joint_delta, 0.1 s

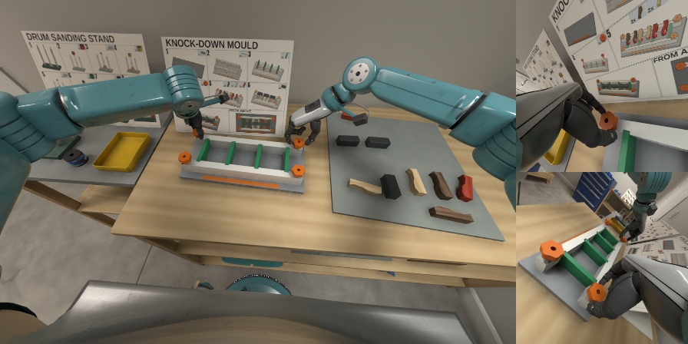R joints 94 31 -89 76 113 -62 -52, 560 -96 899, -1 -1 -100, 3 100 -1, 24, tips 15 20 124, 15 74 125, 6 44 74. L joints 93 39 -89 100 47 -94 101, 583 238 900, 0 0 -100, -76 -65 0, 23, tips 15 -20 124, 16 -71 125, 7 -45 63. Torso joints 247. Base. Camera 164 5 1290, 57 4 -82, 7 -100 0

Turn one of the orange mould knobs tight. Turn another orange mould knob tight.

R490389534298563292185499t500500500i499500500m500500500 L507401494372564361716501t500500500i499498500m500501506 B500500500
